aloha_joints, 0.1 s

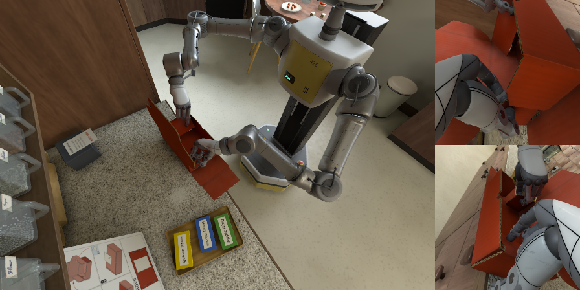R joints 67 65 -57 111 96 -47 -25, 661 -152 957, 23 11 -97, 20 97 16, 44, tips 12 9 134, 17 91 136, 7 47 80, -11 44 71. L joints 50 38 -43 112 35 -59 -11, 726 66 949, 65 5 -76, -29 94 -19, 0, tips 19 -44 122, 20 -57 123, 7 -48 68, -11 -47 61. Torso joints 635. Base. Camera 845 403 1647, -29 -44 -85, -83 55 0
[0.867, 0.655, -0.743, 1.954, 0.607, -1.037, -0.200, 0.00, 0.019, -0.044, 0.122, 0.020, -0.057, 0.123, 0.007, -0.048, 0.068, -0.011, -0.047, 0.061, 1.165, 1.133, -1.002, 1.937, 1.675, -0.824, -0.436, 0.42, 0.012, 0.009, 0.134, 0.017, 0.091, 0.136, 0.007, 0.047, 0.080, -0.011, 0.044, 0.071, 0.635, 0.000, 0.000, 0.000]

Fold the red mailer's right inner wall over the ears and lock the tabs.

[0.866, 0.654, -0.743, 1.948, 0.610, -1.032, -0.200, 0.00, 0.024, -0.069, 0.109, 0.025, -0.035, 0.106, 0.007, -0.048, 0.068, -0.011, -0.047, 0.061, 1.257, 1.061, -1.024, 1.839, 1.750, -1.021, -0.702, 0.41, 0.011, 0.009, 0.134, 0.017, 0.089, 0.136, 0.007, 0.047, 0.080, -0.011, 0.044, 0.071, 0.634, 0.000, 0.000, 0.000]
